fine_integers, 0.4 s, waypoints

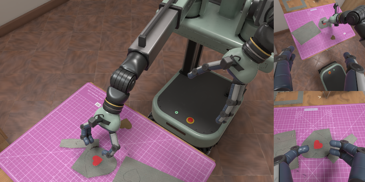R 858 -26 62, 61 1 -79, 1 -100 0, 48, tips 0 -33 130, 12 32 130, -12 32 131. L 629 195 280, 40 -34 -85, -46 -88 13, 126, tips 0 75 145, 12 -74 147, -12 -74 147. Camera 1068 299 777, -51 -40 -76, -61 79 0
85775,-2599,6155,-29718,-182,-10083,4778,0,-3324,13010,1152,3167,13042,-1151,3162,13068,62891,19547,28010,27334,-6235,7015,12610,0,7516,14544,1152,-7410,14652,-1151,-7410,14652

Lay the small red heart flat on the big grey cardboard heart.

81853,-3262,13240,-29092,-196,-11829,4849,0,-3313,12926,1151,3188,13032,-1151,3273,13038,62846,19499,28045,27340,-6236,7021,12610,0,7516,14543,1151,-7410,14652,-1151,-7410,14652
